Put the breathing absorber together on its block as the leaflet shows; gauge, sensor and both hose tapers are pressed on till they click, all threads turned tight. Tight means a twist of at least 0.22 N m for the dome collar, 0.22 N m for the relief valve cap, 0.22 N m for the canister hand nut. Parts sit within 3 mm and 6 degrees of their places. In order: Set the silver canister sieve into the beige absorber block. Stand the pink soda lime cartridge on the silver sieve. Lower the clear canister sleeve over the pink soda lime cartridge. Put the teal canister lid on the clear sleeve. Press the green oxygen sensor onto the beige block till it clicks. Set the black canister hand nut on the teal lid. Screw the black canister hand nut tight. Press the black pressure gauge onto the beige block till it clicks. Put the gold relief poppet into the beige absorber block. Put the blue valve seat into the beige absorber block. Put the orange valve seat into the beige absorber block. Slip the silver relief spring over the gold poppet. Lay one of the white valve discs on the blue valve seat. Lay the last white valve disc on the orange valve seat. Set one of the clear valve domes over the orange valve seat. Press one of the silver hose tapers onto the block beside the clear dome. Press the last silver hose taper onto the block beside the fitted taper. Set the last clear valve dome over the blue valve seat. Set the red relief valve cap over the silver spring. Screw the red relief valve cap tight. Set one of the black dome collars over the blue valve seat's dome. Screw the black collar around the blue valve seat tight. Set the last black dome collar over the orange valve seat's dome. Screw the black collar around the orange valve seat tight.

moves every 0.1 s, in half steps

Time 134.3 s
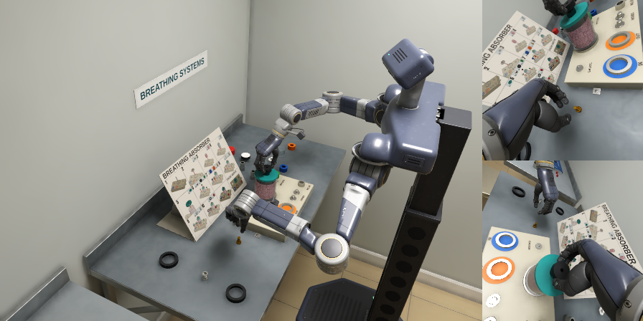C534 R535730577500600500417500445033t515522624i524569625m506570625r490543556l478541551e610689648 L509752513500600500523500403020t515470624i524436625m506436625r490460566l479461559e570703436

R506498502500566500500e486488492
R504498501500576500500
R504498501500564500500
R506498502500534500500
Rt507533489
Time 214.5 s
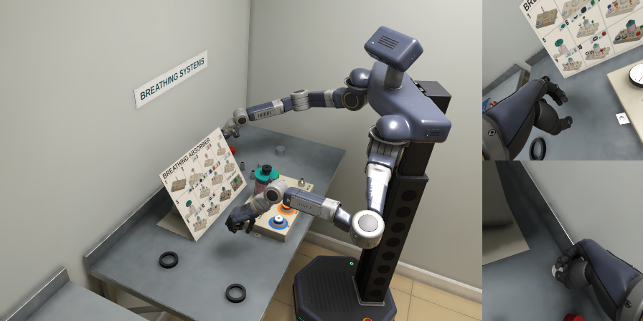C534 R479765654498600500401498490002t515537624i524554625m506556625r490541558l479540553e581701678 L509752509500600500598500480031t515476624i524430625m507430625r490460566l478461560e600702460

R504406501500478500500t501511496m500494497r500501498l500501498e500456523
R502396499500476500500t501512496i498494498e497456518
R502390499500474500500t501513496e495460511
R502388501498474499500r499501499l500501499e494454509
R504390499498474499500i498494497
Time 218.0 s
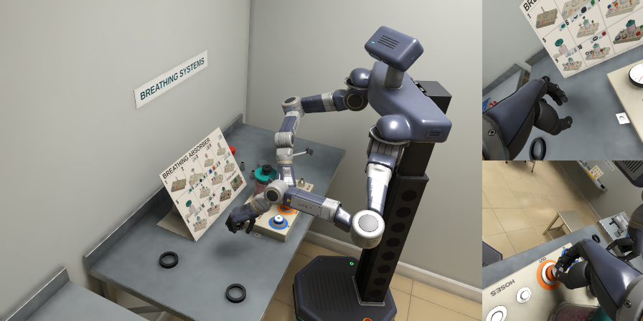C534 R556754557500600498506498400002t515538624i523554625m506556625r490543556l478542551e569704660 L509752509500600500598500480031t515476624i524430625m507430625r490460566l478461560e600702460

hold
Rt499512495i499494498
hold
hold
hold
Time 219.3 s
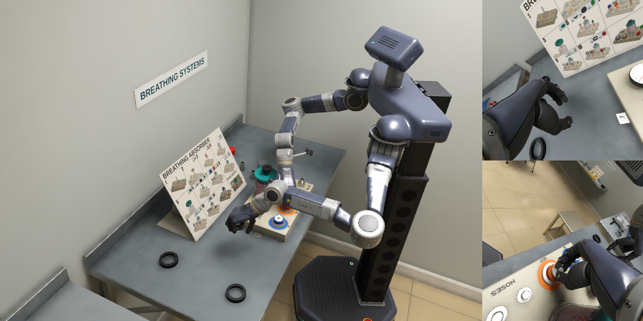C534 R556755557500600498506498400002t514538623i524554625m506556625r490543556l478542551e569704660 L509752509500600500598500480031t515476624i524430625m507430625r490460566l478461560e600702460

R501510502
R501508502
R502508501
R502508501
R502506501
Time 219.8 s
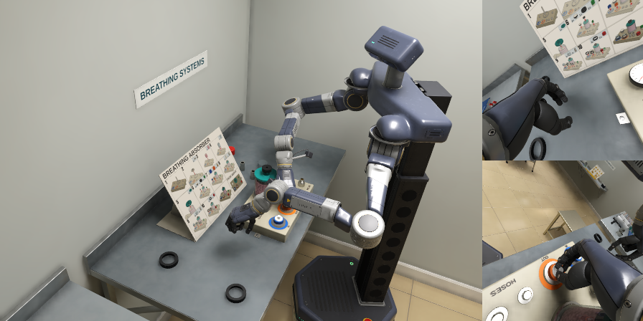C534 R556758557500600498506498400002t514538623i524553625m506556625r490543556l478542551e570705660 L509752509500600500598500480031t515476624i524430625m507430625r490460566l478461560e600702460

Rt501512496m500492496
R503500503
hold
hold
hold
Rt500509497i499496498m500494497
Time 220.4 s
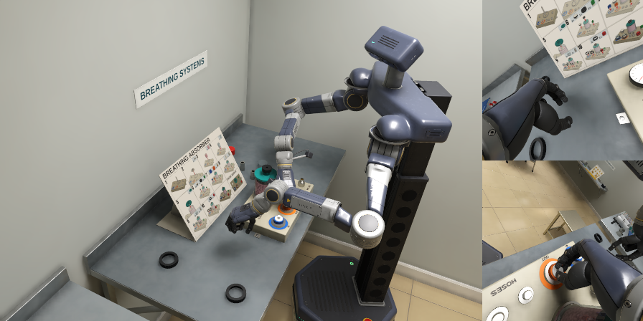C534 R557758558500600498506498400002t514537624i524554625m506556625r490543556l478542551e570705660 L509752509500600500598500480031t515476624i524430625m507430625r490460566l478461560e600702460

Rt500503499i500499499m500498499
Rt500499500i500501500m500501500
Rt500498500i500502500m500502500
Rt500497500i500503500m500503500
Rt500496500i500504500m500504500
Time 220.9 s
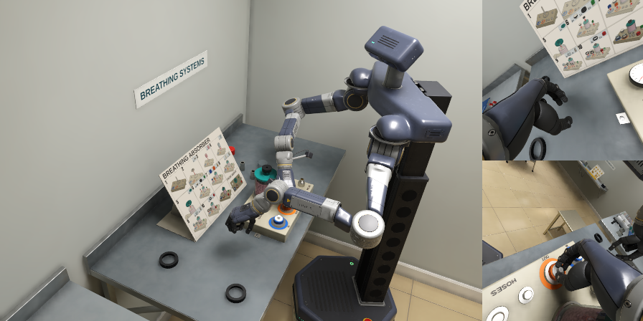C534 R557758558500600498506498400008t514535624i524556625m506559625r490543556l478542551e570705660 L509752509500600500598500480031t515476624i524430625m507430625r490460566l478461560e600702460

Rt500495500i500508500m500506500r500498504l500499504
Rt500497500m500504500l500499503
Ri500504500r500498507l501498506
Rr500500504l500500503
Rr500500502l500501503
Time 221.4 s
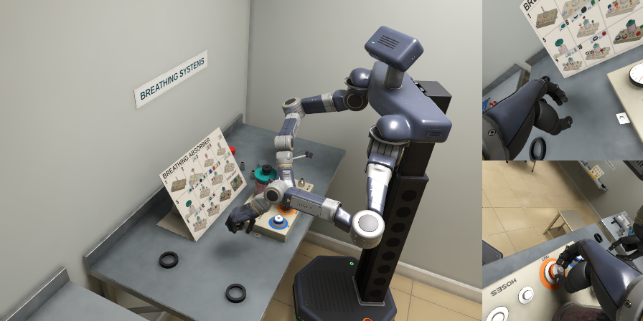C534 R557758558500600498506498400017t514531624i524563625m506563625r490541562l478540556e570705660 L509752509500600500598500480031t515476624i524430625m507430625r490460566l478461560e600702460

Rt501499501r500500502l500500502
Rr500500502
Rr500500502
Rr500500502l501500501
R502496501l501500501
R502484501
R501466502l500499501
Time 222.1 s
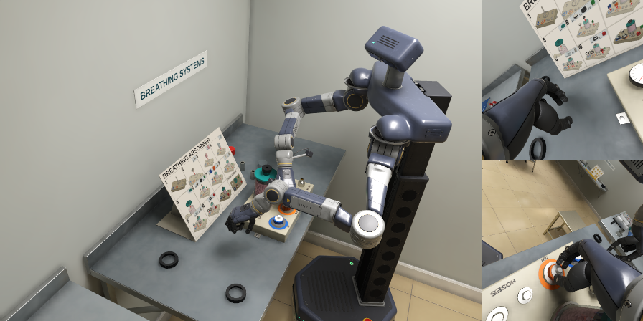C534 R557756558500600498506498400018t515530625i524563625m506563625r490541566l479540559e570704660 L509752509500600500598500480031t515476624i524430625m507430625r490460566l478461560e600702460

R501440511500504500500
R502424525500508500500t500496500i499504501m500504501e495462526
R504428555500512500500t500487500i499513501m500513501e512462551
R506446582500512500500t500482500i500518500m500518500e537474574
R507474601500512500500e561492584
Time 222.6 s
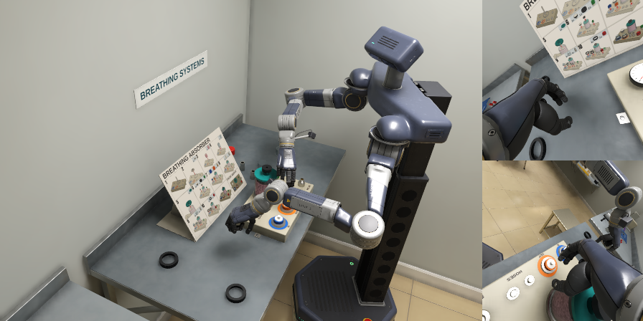C534 R557740568500600498498498400041t515519625i524575626m506575626r490541566l478539560e573697671 L509752509500600500598500480031t515476624i524430625m507430625r490460566l478461560e600703460

R507500607500512500500e578504582
R507516607501512498500e589510579
R507520607502512499500
R505522607502512501500
R505520607502512501500
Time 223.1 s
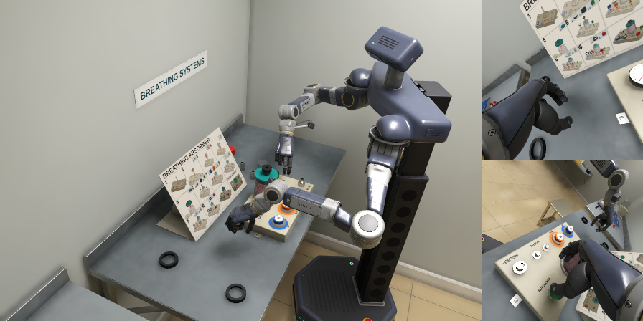C534 R558744600499600498486498401056t515511625i524582625m506582625r490541566l478539560e598699691 L509752509500600500598500480031t515476624i524430625m507430625r490460566l478461560e600703460

R505520609502512499500e601498541
R507522609502514499500e598494529
R505522607502514501500e596498521
R505520607500512500500e588500512
R505520607501512498500e577498506
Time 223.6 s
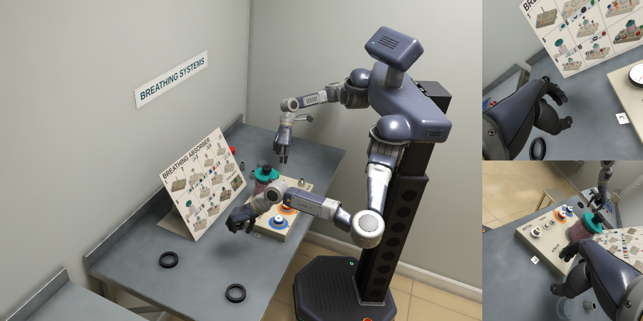C534 R559749627499600498475498403056t515511625i524582625m506582625r490541566l478539560e626699699 L509752509500600500598500480031t515476624i524430625m507430625r490460566l478461560e600703460

R505520607502512499500e568498501
R505522607502512501500e559500497
R505522607502512501500e549500494
R505520607502512499500e539502494
R506522605502512499500e528500495
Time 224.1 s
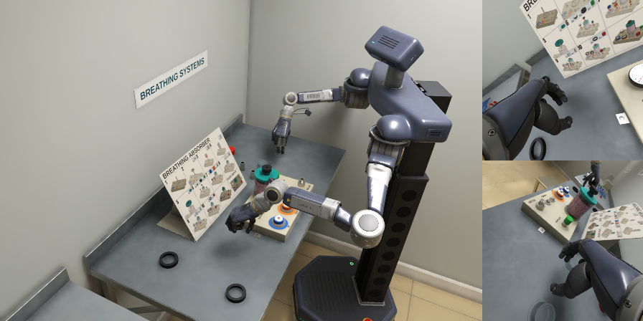C534 R560755656500600499464499407056t515511625i524582625m506582625r490541566l478539560e642700698 L509752509500600500598500480031t515476624i524430625m507430625r490460566l478461560e600702460

R505526600502512501500e519500497
R504526590502512501500e511502497
R504526565502510501500e503506497
R503524536
R502514515500502500500 L502500499
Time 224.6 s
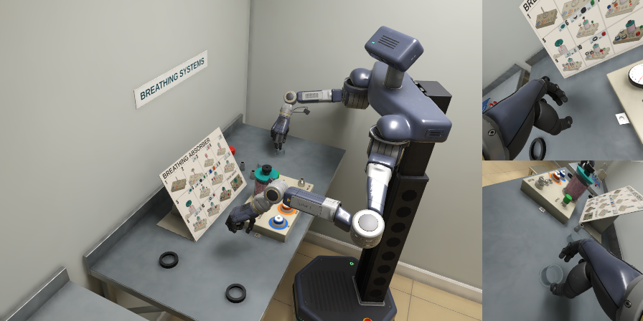C534 R561763677500600500456500410056t515511625i524582625m506582625r490541566l478539560e646701696 L509752509500600500598500480031t515476624i524430625m507430625r490460566l478461560e600702460

R501504502
hold
hold
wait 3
R501498498
hold
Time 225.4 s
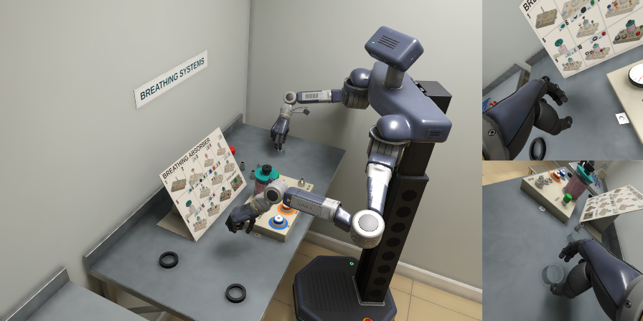C534 R561763677500600500455500410056t515511625i524582625m506582625r490541566l478539560e645701696 L509752509500600500598500480031t515476624i524430625m507430625r490460566l478461560e600703460

hold
hold
R504512501
R504526501t500505500i500496500m500496500
R502532501t500506500i500495500m500495500
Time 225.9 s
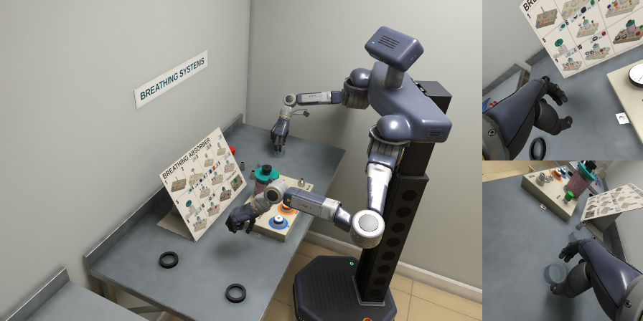C534 R561767677500600500455499411052t515513625i524580625m506580625r490541566l478539560e645703696 L509752509500600500598500480031t515476624i524430625m507430625r490460566l478461560e600703460

R502528501i500495500m500495500
R502516501t500504500i500495500m500495500
R502504499t500504500i500495500m500495500
Rt500500499i500495500m500495500
Rt500504499i499499500m500499499
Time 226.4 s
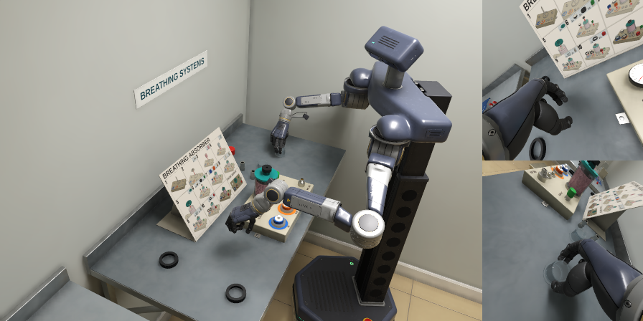C534 R561770677500600500455500410043t515516624i524574625m506574625r490541566l478539560e645705695 L509752509500600500598500480031t515476624i524430625m507430625r490460566l478461560e600703460

Rt501513498i499497500m500496499r500500498l501500498
Rt501521496i499494499m500494498r500500497
Rt501521496i499491498m500491498l501501497
Rt501520496i499489498m500489497r500500497
R502496499r500500497l501500497
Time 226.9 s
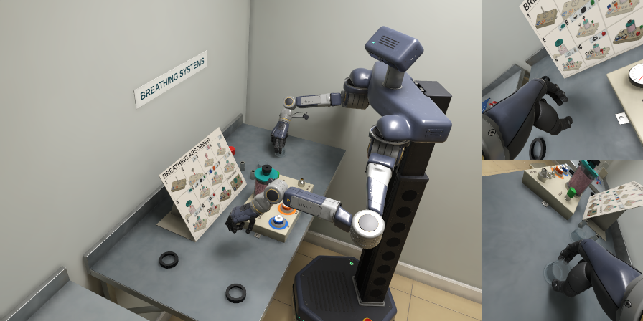C534 R561770677500600500455500410040t515519624i524574625m506575625r490541562l479540556e645705695 L509752509500600500598500480031t515476624i524430625m507430625r490460566l478461560e600703460

R502486494l500500498
R502472486r500500497l500500498
R500460461500496500500l500500498e497480510
R498454435500492500500e493476513
R499454415500490500500r500501497l500501498
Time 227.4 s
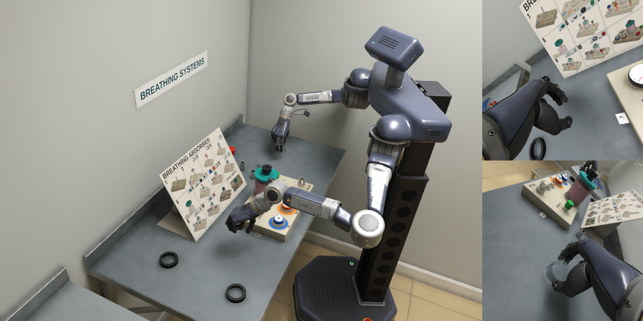C534 R561762669500600500458500409040t515519624i524574625m506574625r490540559l479540553e645701697 L509752509500600500598500480031t515476624i524430625m507430625r490460566l478461560e600703460

R498454404500490500500
R497456400500488500500
R497458398500488500500r500501499l500501499e456486511
R499458399500490500500e448484511
R499458399498490499500e440486509
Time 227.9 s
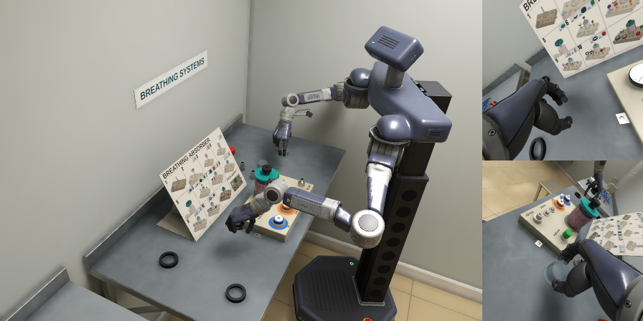C534 R560749640500600501468501405040t515519624i524574625m506574625r490542556l478541551e635698699 L509752509500600500598500480031t515476624i524430625m507430625r490460566l478461560e600702460

R497458400498490499500
R497458400500488500500
R497458400499488502500e410486495
R499458401499490502500e404482488
R499458401498490499500e398480480
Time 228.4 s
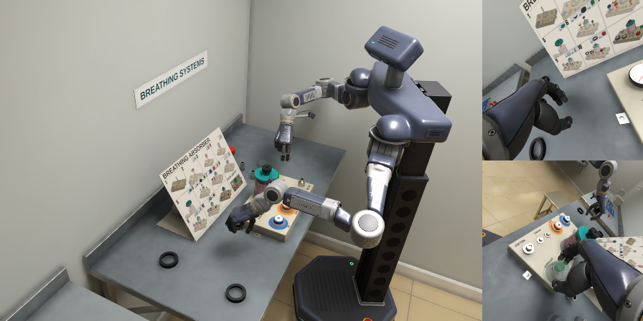C534 R559738612500600501479501402040t515519624i524574625m506574625r490542556l478541551e612694699 L509752509500600500598500480031t515476624i524430625m507430625r490460566l478461560e600702460

R497458400498490499500
R497458400500490500500
R499458401500490500500
R499460401498490501500e401472437
R499460401498488501500e408468433
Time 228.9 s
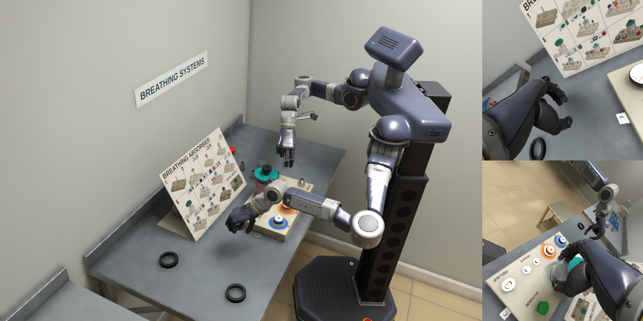C534 R557727585500600500488500401040t515519624i524574625m506574625r490542556l478541551e583687686 L509752509500600500598500480031t515476624i524430625m507430625r490460566l478461560e600703460

R497462400500488500500e411472419
R497472398500490500500e421478413
R498500402498490501500e438492414
R500532413498490501500e455512420
R500568442500490500500e477536446
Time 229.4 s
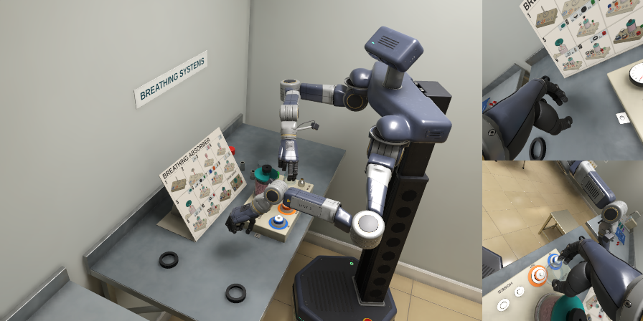C534 R556727559500600500499501400040t515519624i524574625m506574625r490542556l478541551e564683663 L509752509500600500598500480031t515476624i524430625m507430625r490460566l478461560e600703460

R501594473500490500500e497552472
R502596494498490501500e510558492
R503584503498490501500e513548499
R503562505
R501540502
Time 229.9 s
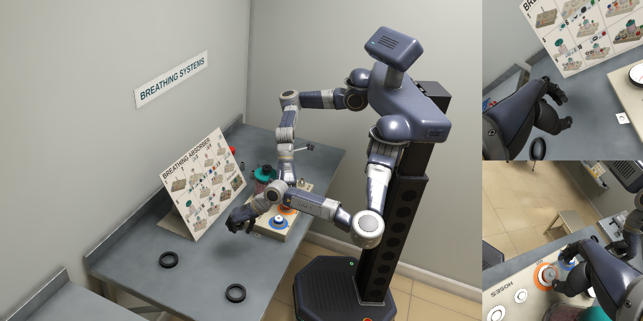C534 R556749557500600500506500400040t515519624i524574625m506574625r490542556l478541551e565695659 L509752509500600500598500480031t515476624i524430625m507430625r490460566l478461560e600703460

R502520501
hold
hold
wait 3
R503498505
hold
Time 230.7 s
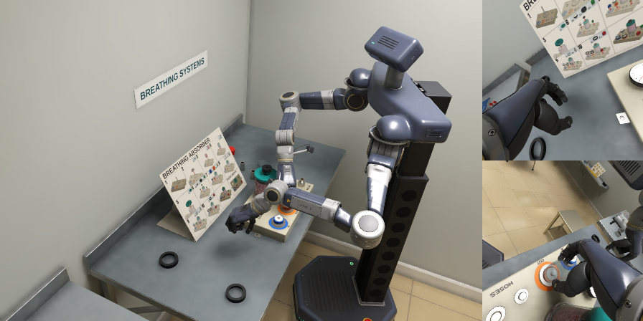C534 R556751557500600500506500400040t515519624i524574625m506574625r490542556l478541551e565696659 L509752509500600500598500480031t515476624i524430625m507430625r490460566l478461560e600703460

hold
hold
R502504501
R504508501
R504510501
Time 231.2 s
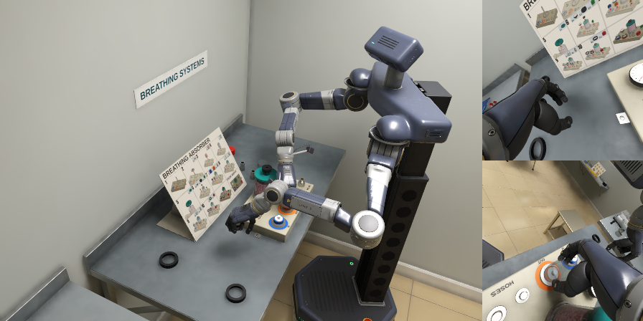C534 R556752557500600500506500400040t515519624i524574625m506574625r490542556l478541551e566697659 L509752509500600500598500480031t515476624i524430625m507430625r490460566l478461560e600703460

R503508503
R501506502
R502506501
hold
R501502502
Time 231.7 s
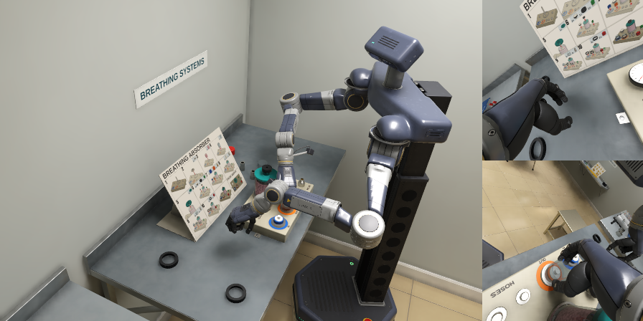C534 R557753557500600500506500400040t515519624i524574625m506574625r490542556l478541551e566698659 L509752509500600500598500480031t515476624i524430625m507430625r490460566l478461560e600703460

hold
hold
R501500502
R502500501
hold
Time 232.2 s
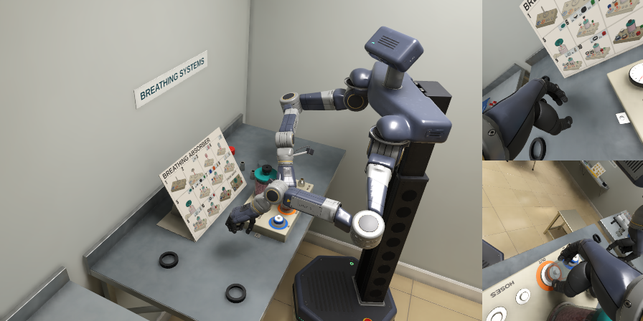C534 R557753557500600500506500400040t515519624i524574625m506574625r490542556l478541551e566698659 L509752509500600500598500480031t515476624i524430625m507430625r490460566l478461560e600703460

R504502501
hold
R501504502
hold
R501504504
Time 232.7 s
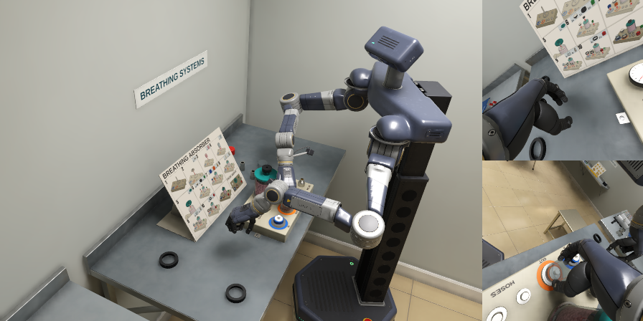C534 R557754557500600500506500400040t515519624i524574625m506574625r490542556l478541551e566698659 L509752509500600500598500480031t515476624i524430625m507430625r490460566l478461560e600703460

R501500502
hold
hold
R502504501
R502508501
R502508501
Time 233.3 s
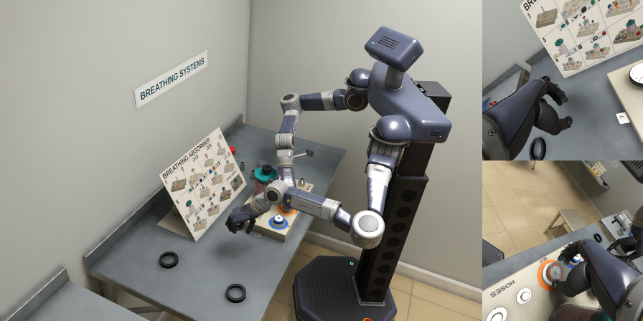C534 R557755557500600500506500400040t515519624i524574625m506574625r490542556l478541551e566699659 L509752509500600500598500480031t515476624i524430625m507430625r490460566l478461560e600703460

R502506501t501515497i499492498m500493498r500501500
Rt500505500i500497500m500497500
Rt500499500i500501500m500501500r500499500
R503500503t500498500i500502500m500502500r500499500
Rt500498500i500504500m500504500
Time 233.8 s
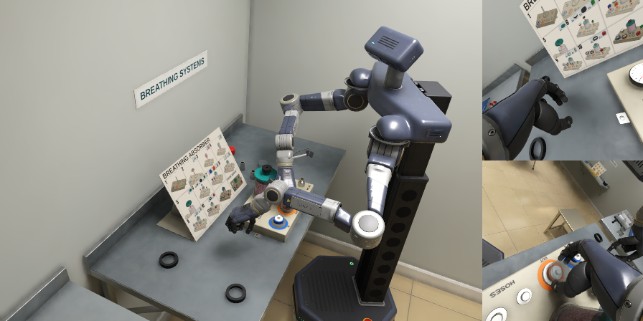C534 R557756557500600500506500400044t515516624i524575625m506576625r490542556l478541551e567700659 L509752509500600500598500480031t515476624i524430625m507430625r490460566l478461560e600703460

Rt500497500i500504500m500504500
Rt500496500i500505500m500504500r500500503l500499501
Rt500497500r500499504l501498505
Rt500499500r500499507l500499504
Rm500501500l500499503
